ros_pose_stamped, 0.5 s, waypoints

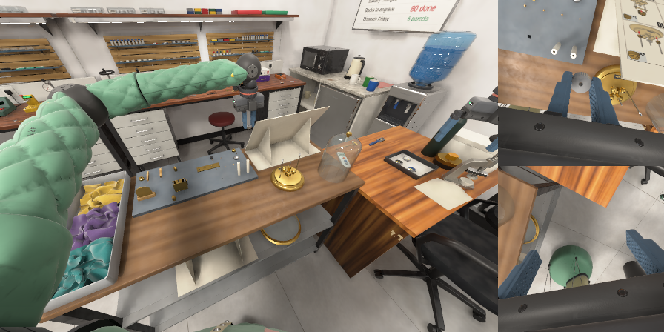R 617 -624 322, 1 0 -100, -40 -91 0, 110. L 788 48 268, 0 0 -100, 44 -90 0, 23. Base. Head 4 41. Camera 146 2 603, 75 5 -66, 7 -100 0
right_pose: {position: {x: 0.6174, y: -0.6237, z: 0.3218}, orientation: {x: -0.978, y: 0.207, z: -0.003, w: 0.000}}
right_gripper: {position: 0.1100}
left_pose: {position: {x: 0.7883, y: 0.0480, z: 0.2685}, orientation: {x: 0.974, y: 0.225, z: 0.001, w: 0.001}}
left_gripper: {position: 0.0234}
base: {forward: 0.0000, left: 0.0000, turn_left: 0.000}
head: {pan: 0.068, tilt: 0.715}

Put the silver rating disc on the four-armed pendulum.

right_pose: {position: {x: 0.6176, y: -0.6245, z: 0.3214}, orientation: {x: -0.978, y: 0.206, z: -0.003, w: 0.001}}
left_pose: {position: {x: 0.7676, y: -0.0648, z: 0.2747}, orientation: {x: 0.984, y: 0.179, z: 0.000, w: -0.002}}
left_gripper: {position: 0.0155}
